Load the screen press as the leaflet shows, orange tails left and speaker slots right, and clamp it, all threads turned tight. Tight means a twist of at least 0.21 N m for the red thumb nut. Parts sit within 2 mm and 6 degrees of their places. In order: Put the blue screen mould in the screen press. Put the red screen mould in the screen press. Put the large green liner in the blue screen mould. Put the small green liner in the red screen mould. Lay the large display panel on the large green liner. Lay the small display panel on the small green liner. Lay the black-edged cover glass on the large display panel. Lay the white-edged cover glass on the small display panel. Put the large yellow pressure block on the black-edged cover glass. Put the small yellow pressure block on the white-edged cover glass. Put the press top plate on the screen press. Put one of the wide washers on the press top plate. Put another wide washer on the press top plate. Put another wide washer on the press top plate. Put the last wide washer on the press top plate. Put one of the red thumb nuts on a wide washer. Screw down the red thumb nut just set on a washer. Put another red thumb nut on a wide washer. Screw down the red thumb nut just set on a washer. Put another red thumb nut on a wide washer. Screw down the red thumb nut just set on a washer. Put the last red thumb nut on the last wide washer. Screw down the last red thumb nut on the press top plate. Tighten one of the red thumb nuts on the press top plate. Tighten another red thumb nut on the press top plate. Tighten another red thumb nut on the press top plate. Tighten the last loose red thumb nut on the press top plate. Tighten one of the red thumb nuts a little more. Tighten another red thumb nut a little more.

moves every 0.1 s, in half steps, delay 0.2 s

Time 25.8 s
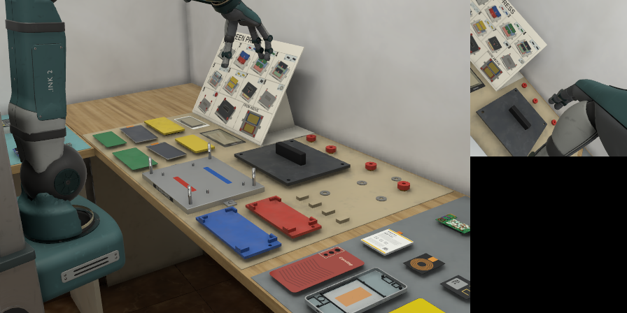C522 R499570574500600500575500566096t515488623i521606624m504606625e414517493

hold
R500496500
R500488500e500488500
R500478500e500476500
R500468500e500464500
R500460500e500460500
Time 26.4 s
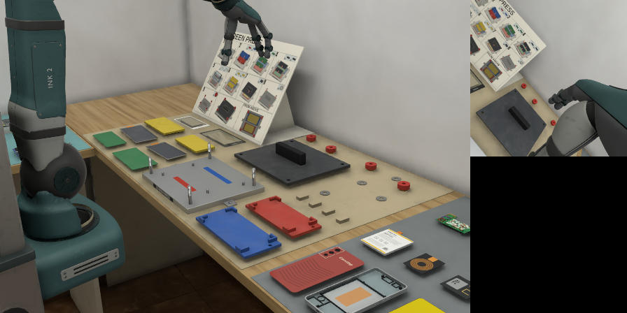C522 R499568574500600501575500566096t515488623i521606624m504606625e414516493

R500450500e500458500
R501448498e500458500
R501454498e500458500
R500458500e500458500
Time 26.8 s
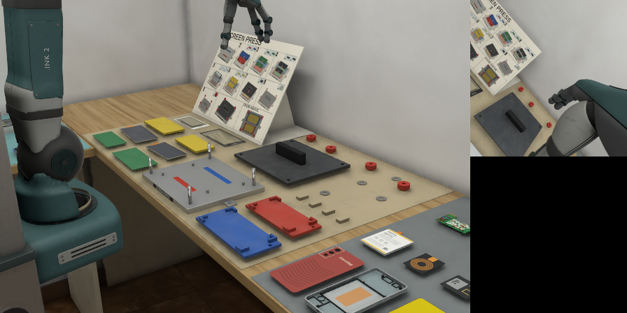C522 R499558574500600500575500566096t515488623i521606624m504606625e414508493

R500460500e500458500
R500458500e500458500
R500458500e500458500
R500458500e500458500
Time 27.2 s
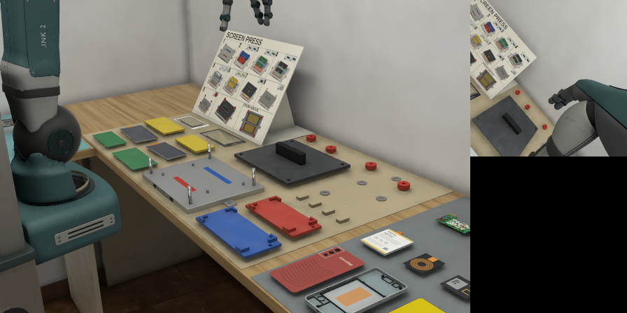C522 R499549574500600500575500566096t515488623i521606624m504606625e414499493

R500458500e500458500
R500458500e500458500
R500458500e500458500
R500460500e500458500
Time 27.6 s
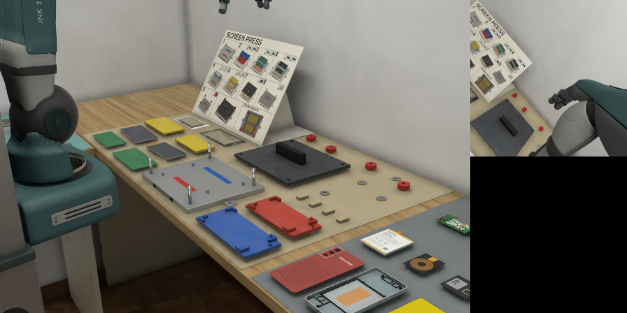C522 R499539574500600500575500566096t515488623i521606624m504606625e414489493

R500460500e500458500
R500458500e500458500
R500458500e500458500
R500460500e500458500
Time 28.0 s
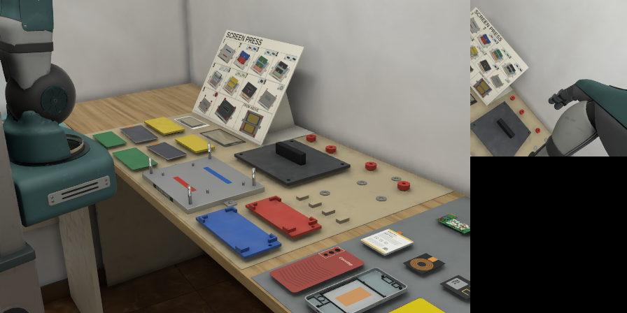C522 R499530574500600500575500566096t515488623i521606624m504606625e414480493

R500464500e500458500
R500474500e500462500
R500486500e500476500
hold
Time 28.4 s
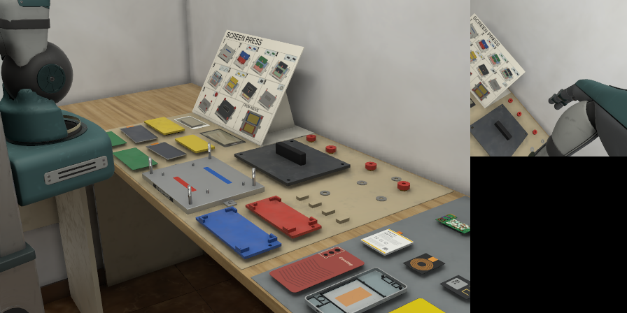C522 R499522574500600501575500566096t515488623i521606624m504606625e414471493

hold
R506514485500504500500t500503501i500497501m500496500
R515534466500508500500t500504501m500499500
R525556449500512500500t500515504i500491503m500495501
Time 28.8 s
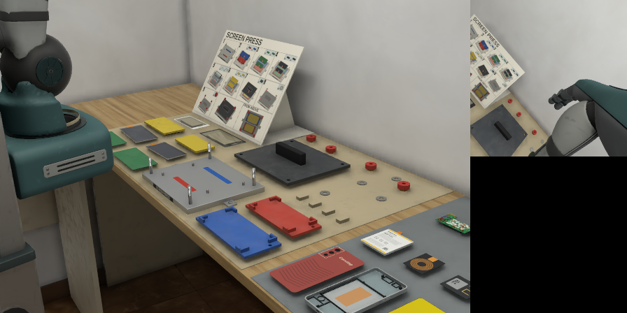C522 R500521574500600500575500566096t515488623i521606624m504606625e414468493

R532572436500516500500t500505501i500495501m500497500
R532580429500518500500t500511502i500491502m500494500
R533580428501518498500t500498500i500501500m500501500
R534578426500518497500t500494499i500505499m500501500
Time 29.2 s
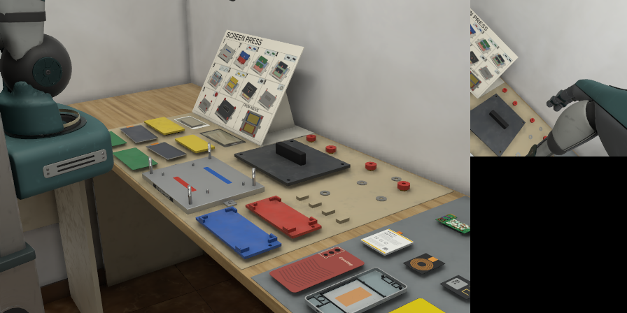C522 R505535562499600501582500557087t515497626i521597627m504601626e413468492

R534580426498518499500
R533582425498518499500
R531580424500518500500
R527580423500520500500
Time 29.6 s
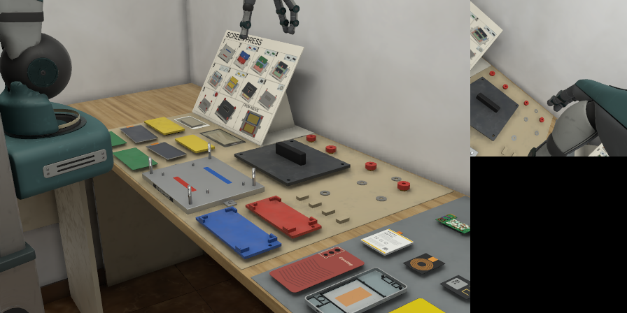C522 R511552547500600501589499546093t515493625i521601626m504601626e414468492

R522582422498518499500
R520582423498518499500
R516582420498518499500
R514582421498518499500
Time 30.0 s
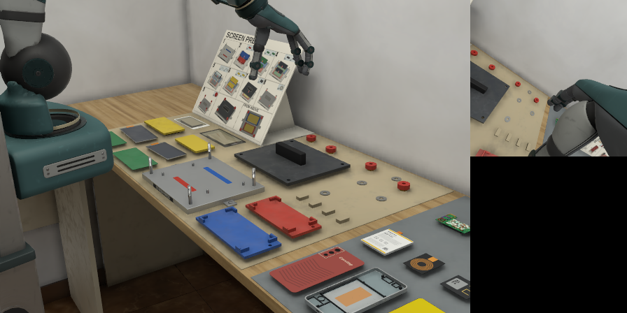C522 R516570532500600501594499533094t515492624i521601626m504601626e420468493

R509582420500520497500
R508582419500520497500
R506584420498520499500
R506584420498518499500
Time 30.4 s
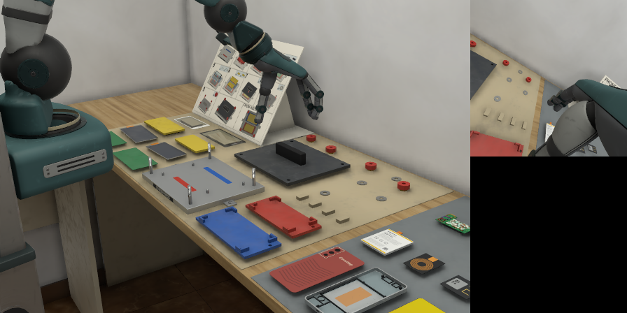C522 R518588516501600501598499519095t515492624i521601626m504601626e431470494

R505580422498518499500
R502572430500518500500
R504560441500514500500
R503544455498510499500
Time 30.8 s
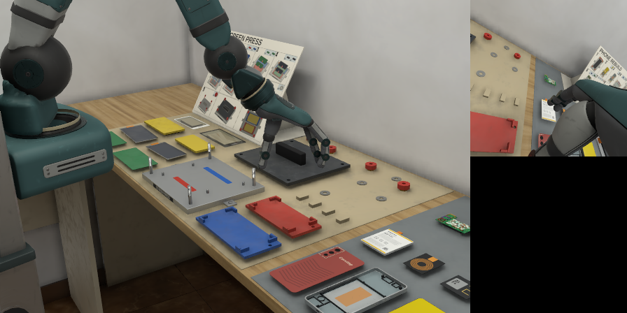C522 R519606500501600501600499505095t515492624i521601626m504601626e446476492

R502528470498506499500
R500512483
hold
hold
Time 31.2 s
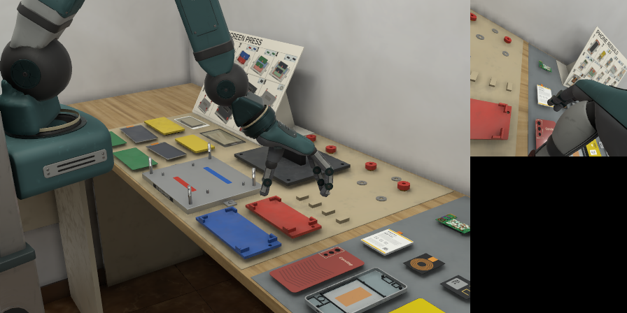C522 R520615492502600500600498498095t515492624i521601626m504601626e456481489

hold
B500500501
B500500507
B500500518
B500500532
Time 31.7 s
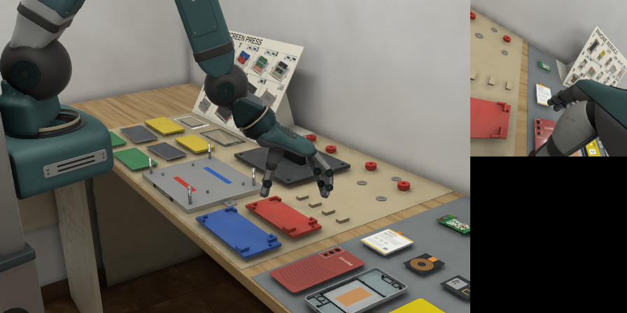C522 R520615492502600500600498498095t515492624i521601626m504601626e456481489

R499500502 B500500544
B500500555
B500500563
R499500501 B500500569
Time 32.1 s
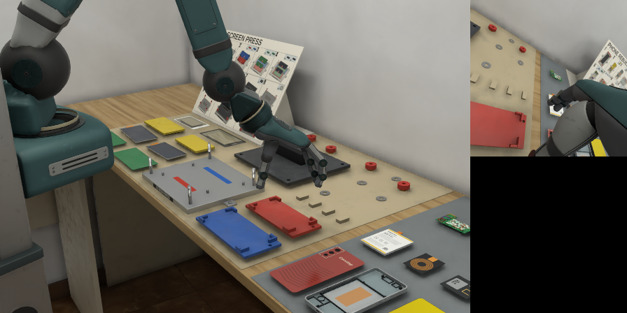C522 R518615505502600500600498509095t515492624i521601626m504601626e455481494

B500500573
B500500575
B500500574
B500500571
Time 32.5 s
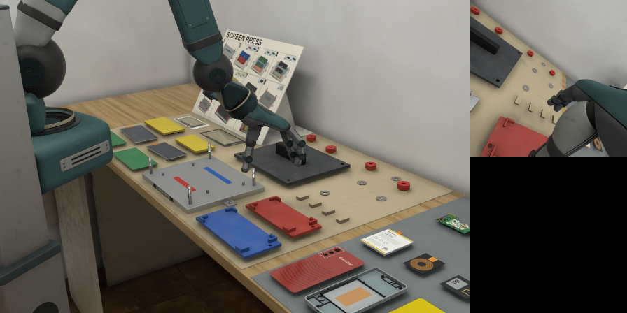C522 R510615529502600501595498530095t515492624i521601626m504601626e451481505

B500500565
B500500557
B500500546
B500500535
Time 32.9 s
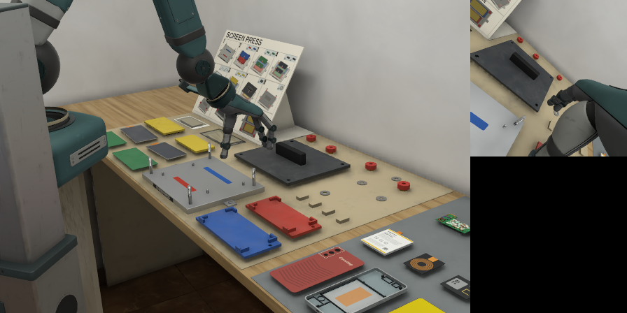C522 R497615551502600501587498549095t515492624i521601626m504601626e445481516

R502500499 B500500523
B500500511
R502500499 B498500507
B493500514
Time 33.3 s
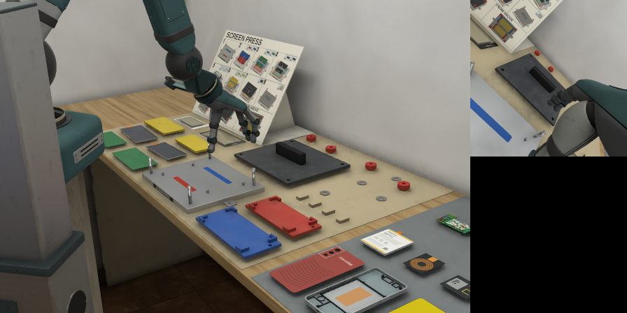C522 R490615560502600501582498557095t515492624i521601626m504601626e440481521

B487500526
R498498499 B482499538
B477499549
R498500500 B473499556
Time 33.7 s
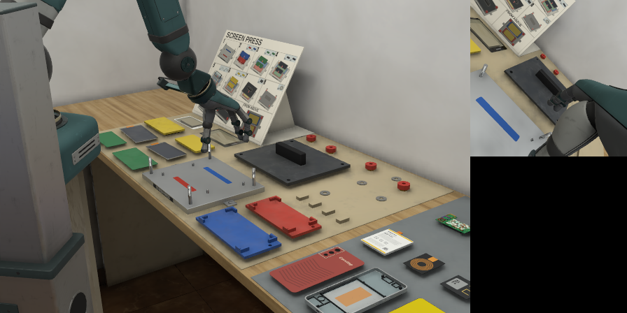C522 R485615561501600501579498562095t515492624i521601626m504601626e438481520

B469498564
B466498571
B464498574
R500500500 B463497576
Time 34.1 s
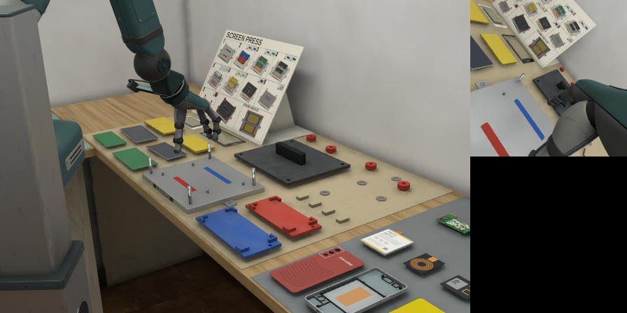C522 R466615563501600501566498575095t515492624i521601626m504601626e429481514

B463497579
B464497575
B466498571
B468498566
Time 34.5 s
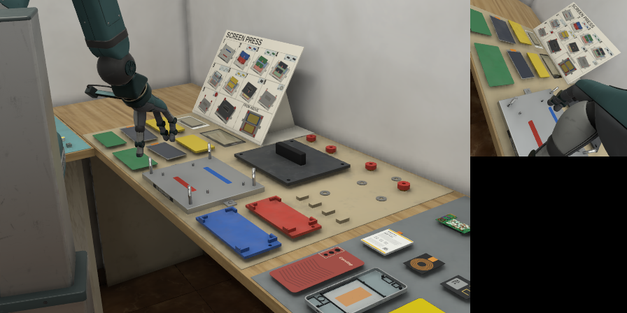C522 R443615561501600502547498588095t515492624i521601626m504601626e418481504

B471498562
B474498554
R500500500 B479499543
B484499532
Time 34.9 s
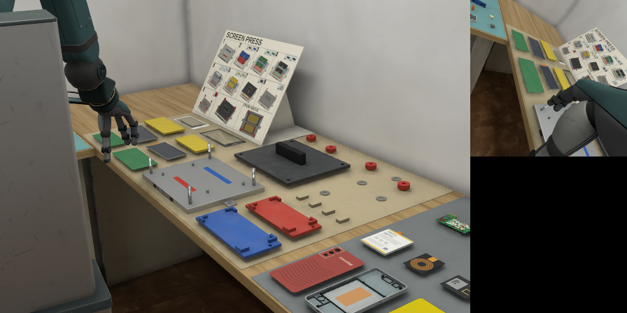C522 R424615554500600502528498596095t515492624i521601626m504601626e411481494

B489499522
R499500502 B494499511
R502500501
hold
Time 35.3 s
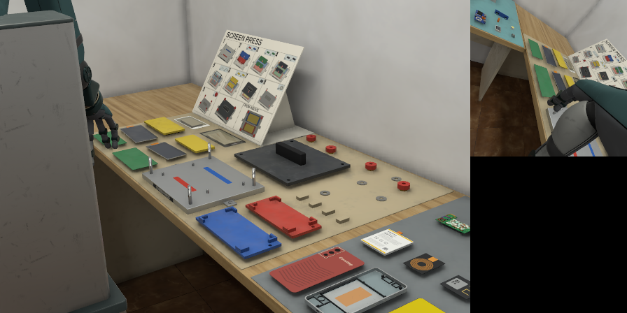C522 R417615550500600502519498598095t515492624i521601626m504601626e408481488

hold
hold
B500500500
E491500
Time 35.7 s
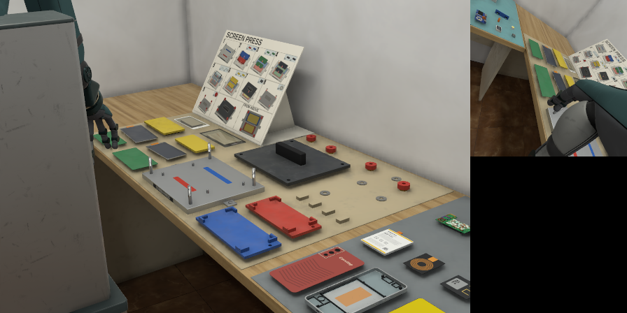C522 R417615550500600502520498598095t515492624i521601626m504601626e408481487

E470500
E441501
E409501
E382502
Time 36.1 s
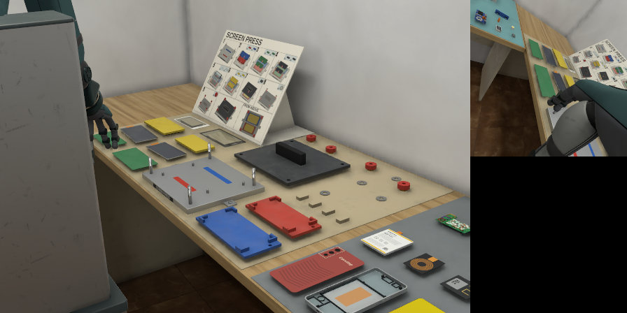C522 R417615550500600502520498598095t515492624i521601626m504601626e408481487

E360502
E347502
E342502
E348502
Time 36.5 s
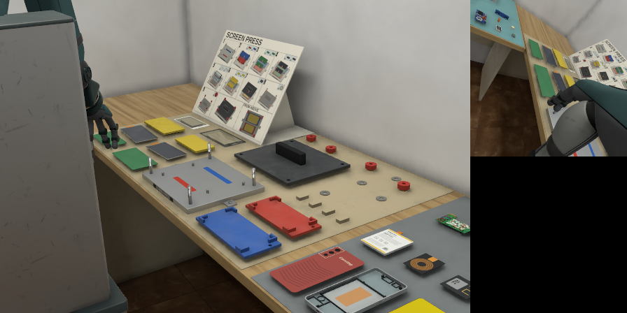C522 R417615550500600502520498598095t515492624i521601626m504601626e408481487

E362502
E384502
E412502
E446501
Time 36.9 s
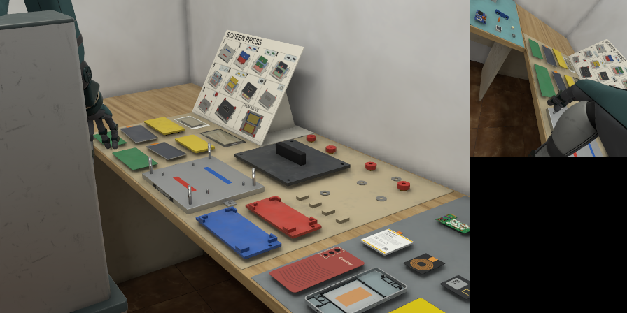C522 R417615550500600502520498598095t515492624i521601626m504601626e408481487

hold
hold
hold
hold
